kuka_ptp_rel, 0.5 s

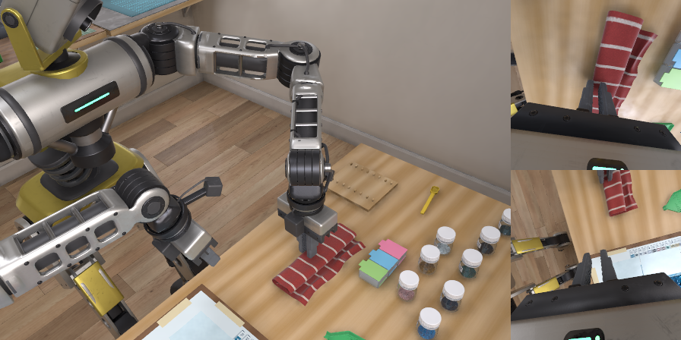R joints 85 36 -87 114 -92 69 -4, 390 -26 125, 5 37 -93, 99 -14 0, 18. L joints 80 36 -94 91 81 -80 139, 473 156 25, 1 0 -100, 99 -13 1, 11. Torso joints 329. Base. Camera 828 -339 727, -54 56 -63, 77 64 -9

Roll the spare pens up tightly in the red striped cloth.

L: PTP_REL {A1 -0.14, A2 -8.51, A3 2.01, A4 -17.81, A5 1.72, A6 -0.66, A7 -9.63}
